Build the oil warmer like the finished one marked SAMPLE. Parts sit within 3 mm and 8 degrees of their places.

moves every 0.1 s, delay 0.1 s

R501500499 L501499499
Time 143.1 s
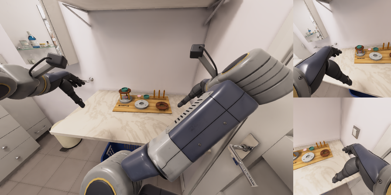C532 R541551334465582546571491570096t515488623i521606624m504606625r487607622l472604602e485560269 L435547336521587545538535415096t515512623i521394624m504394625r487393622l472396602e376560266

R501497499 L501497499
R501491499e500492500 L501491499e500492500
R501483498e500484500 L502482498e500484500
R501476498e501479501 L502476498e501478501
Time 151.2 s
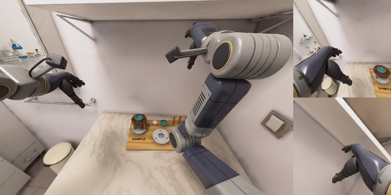C532 R538511352513552584493416553096t515488623i523606624m506606625r490540567l479539560e537581309 L435548336521587545538535414096t515512623i521394624m504394625r487393622l472396602e376560266

R487539524491488471500e560514498
R493551524488488474500e560514492
R500560521485488477500e558514487
R507567517482488480500e552513484
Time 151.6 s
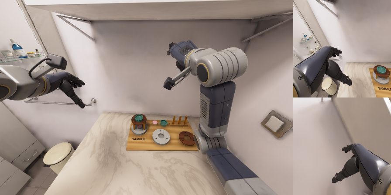C532 R532527363523554581449436558096t515488623i523606624m506606625r490540567l479539560e563586309 L434548336521587545538535414096t515512623i521394624m504394625r487393622l472396602e376560266

R513570511480488485500e550511480
R517570505479489489500e547510477
R520568499479491492500e542509475
R521564494480492495500e537508474
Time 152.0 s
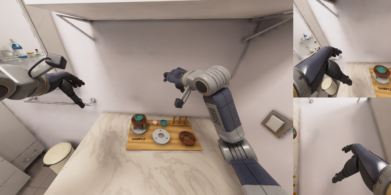C532 R536557368526569567427469561096t515488623i523606624m506606625r490540567l479539560e584590300 L434547336521587545538535414096t515512623i521394624m504394625r487393622l472396602e376560266

R521558490481493498500e531507475
R519551487482494501500e526506476
R517544486484495502500e522505478
R515537486486496503500e518504480
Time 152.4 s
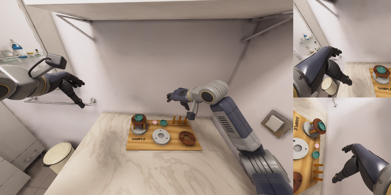C532 R545584364523585548420489559096t515488623i523606624m506606625r490540567l479539560e598594289 L434548336521587545538535414096t515512623i521394624m504394625r487393622l472396602e376560266

R512530486489497503500e514504483
R509522488491498503500e510502487
R506515491494499502500e507501491
R504508495496500501500
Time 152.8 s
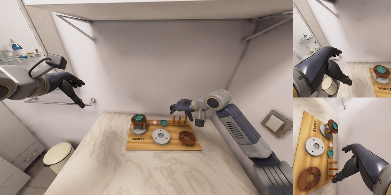C532 R549598358518593533417496556096t515488623i523606624m506606625r490540567l479539560e605596282 L434548336521587545538535414096t515512623i521394624m504394625r487393622l472396602e375560266

R502503497
hold
hold
hold
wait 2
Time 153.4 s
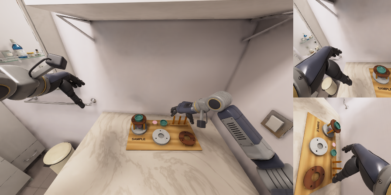C532 R551601357517594530417497556096t515488623i523606624m506606625r490540567l479539560e606596280 L434548336521587545538535414096t515512623i521394624m504394625r487393622l472396602e376560266

R500499498
hold
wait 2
R500499499e493508503
Re485517506
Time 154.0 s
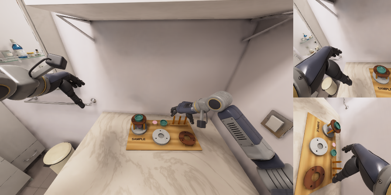C532 R551601356517594530417497556096t515488623i523606624m506606625r490540567l479539560e606596280 L434548336521587545538535414096t515512623i521394624m504394625r487393622l472396602e376560266

Re479522507
Re477521507
Re477519507
hold
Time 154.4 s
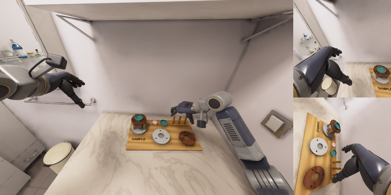C532 R551601356516594530417497556096t515488623i523606624m506606625r490540567l479539560e595606284 L434548336521587545538535414096t515512623i521394624m504394625r487393622l472396602e376560266

hold
hold
hold
hold
Li501500500r500505501
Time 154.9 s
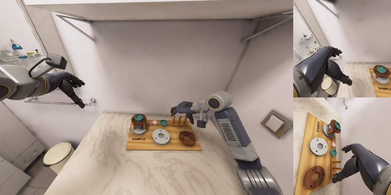C532 R550601356517594530417497556096t515488623i523606624m506606625r490540567l479539560e595607284 L434548336521587545538535414096t515512623i521394624m504394625r487393622l472396602e376560266

Lm501500500r500528499l501515506
Li502500500m502500500r501560478l505546502
Lr502559452l507563477
Lr504534448l506547454
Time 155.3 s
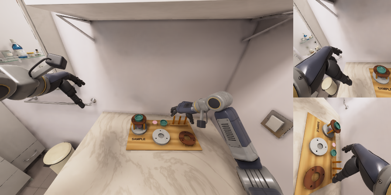C532 R551601356517594530417497556096t515488623i523606624m506606625r490540567l479539560e595606284 L434548336521587545538535414096t515512623i523395624m505394625r486441611l474429608e376560266

Lr502508467l504519458
Ll500500480
Lr500499497l501500496
Ll501500498
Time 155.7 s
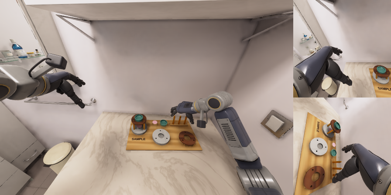C532 R551601356517594530417497556096t515488623i523606624m506606625r490540567l479539560e595606284 L434548336521587545538535414096t515512623i523394624m506394625r490460567l478461562e376560266

L501502499499501501500r500500499
L501506501498504503500
L502511503497507506500l500500499
L503516504496511509500e503512508
L504521505494514511500l500499499e502516509
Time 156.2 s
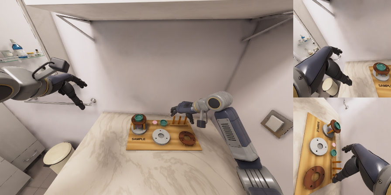C532 R550601356517594530417497556096t515488623i523606624m506606625r490540567l479539560e595606284 L435550337520589541532534412096t515512623i523394624m506394625r490460566l479462561e376562266

L505525505494517512500e503517507
L507529506494520514500e503521508
L508532506494523515500e506523511
L510534506494525515500e506523510
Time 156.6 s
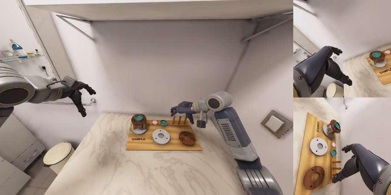C532 R550601356517594530417497556096t515488623i523606624m506606625r490540567l479539560e595607284 L437562339511595529503529404096t515512623i523394624m506394625r490460566l479461560e377570270

L512536505496527515500e507523508
L514537504497528515500e508525509
L515536503498529514500e509525509
L517534503500529512500e510523508
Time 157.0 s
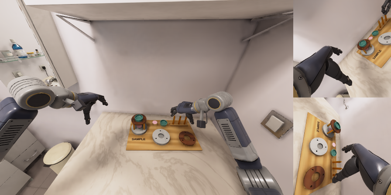C532 R551601356517594530417497556096t515488623i523606624m506606625r490540567l479539560e595607284 L441578341499598520460517410096t515512623i523394624m506394625r490460566l479461560e380580273

L517532502501527511500e509522506
L517530501501525509500e509519506
L515526500502522507500e510518505
L514521499502519506500
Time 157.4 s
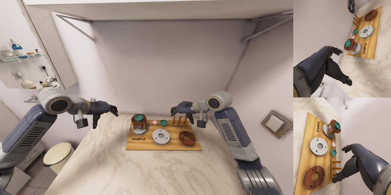C532 R550601356517594530417497556096t515488623i523606624m506606625r490540567l479539560e595606284 L448592343491597522425508434096t515512623i523394624m506394625r490460566l479461560e384589276

L512517499502515504500
L509512499502511503500
L505507499501507502500
hold
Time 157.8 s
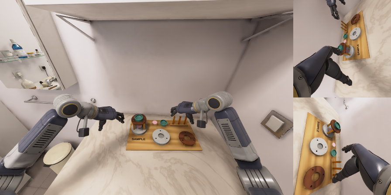C532 R550601356517594530417497556096t515488623i523606624m506606625r490540567l479539560e595606284 L453600343490596527411504454096t515512623i523394624m506394625r490460566l479461560e386594277

hold
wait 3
L500498498
hold
L500499498
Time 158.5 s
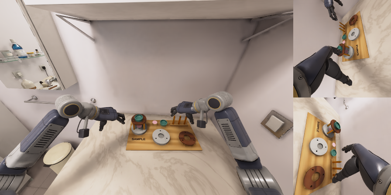C532 R550601356517594530417497556096t515488623i523606624m506606625r490540567l479539560e595606284 L453601343490596527410503456096t515512623i523394624m506394625r490460566l479461560e387595278

hold
hold
R497503502t500503501i500494501m500497500
R492508507t500511501i500485501m500488500
R483516515499500501500t500512501i501486501
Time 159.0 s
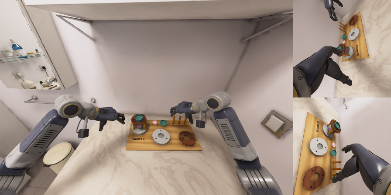C532 R549602357517594530417497556096t515489623i523601625m506604625r490540567l479539560e594607284 L453601343490596527410503456096t515512623i523394624m506394625r490460566l479461560e386595277

R476523521498499501500t500512500i501489500m500488500
R473526524498499501500t500511500i500489500m500488500
R473527525498500501500t500513500i500489500m500488500
R473527526498500501500t500512500i500495500m500488500
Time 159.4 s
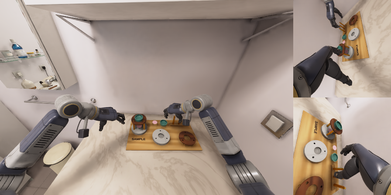C532 R538613368515595526417498556061t515507624i524582626m506586625r490540567l479539560e586608289 L453601343490596527410503456096t515512623i523394624m506394625r490460566l479461560e387595277

R472527526498500500500t500505500i500495500m500495500
R472526525499500500500t500503500i500497500m500496500
R472527525499500501500t500502500i500498500
R473527526499500501500t501514498i499494499m500492498r500501498l500500498
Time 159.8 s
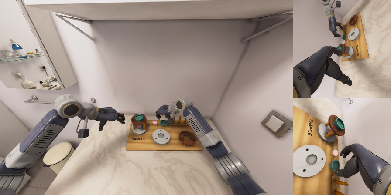C532 R527624378515596523417499556050t515514624i524578626m506579625r490540567l479539560e579607294 L453601343490596527410503456096t515512623i523394624m506394625r490460566l479461560e387595277

R474526525498500501500t500502500i500498500m500498500r500501499l501500500
R479523520i500501500m501501500
R485520513500500501500r500500501l500500501
R492513506
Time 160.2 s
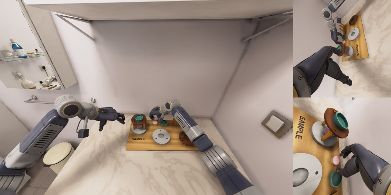C532 R517635388514597520417501556044t515518624i524577625m506577625r490541566l479539559e569604299 L453601343490596527410503456096t515512623i523394624m506394625r490460566l479461560e387595277

R498507502
R501503500
hold
hold
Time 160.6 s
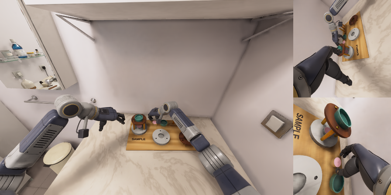C532 R515639390514597521417500556047t515516624i524578625m507578625r490540566l478539560e567604300 L453601343490596527410503456096t515512623i523394624m506394625r490460566l479461560e387595277

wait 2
R501501498
R501503498
R501506499499500500500
R500509499
